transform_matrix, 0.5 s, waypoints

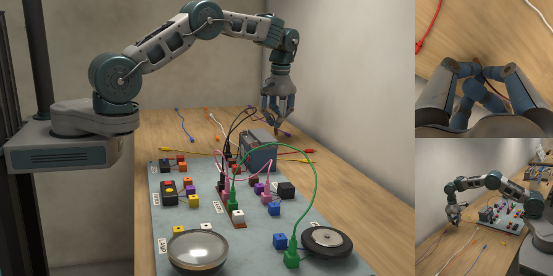R 663 67 921, 0 10 -100, 1 100 10, 0, tips 0 -20 157, 10 0 157, 0 -23 109, -10 0 157. Base. Camera 250 -1026 1247, 16 93 -32, 99 -17 1
matrix: -1.000 0.006 0.000 0.663 0.005 0.995 0.098 0.067 0.001 0.098 -0.995 0.921; gripper: 0.000; thumb: 0.000 -0.020 0.157; index: 0.010 0.000 0.157; middle: 0.000 -0.023 0.109; ring: -0.010 0.000 0.157
base: 0.000 0.000 0.000

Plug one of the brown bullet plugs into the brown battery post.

matrix: -0.996 0.093 0.013 0.658 0.094 0.992 0.079 0.061 -0.006 0.080 -0.997 0.948; thumb: 0.000 -0.020 0.158; index: 0.007 0.000 0.156; middle: 0.000 -0.023 0.110; ring: -0.008 0.000 0.156
